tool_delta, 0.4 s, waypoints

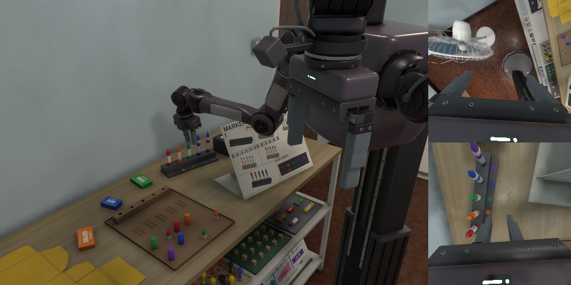R -104 680 1400, 13 98 15, 77 0 -64, 29. L 135 231 427, 0 100 0, -34 0 94, 110. Base. Camera 1647, -1 44 90, 100 1 0

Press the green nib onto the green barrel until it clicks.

R382589497501501494500 L499500500 B500500500
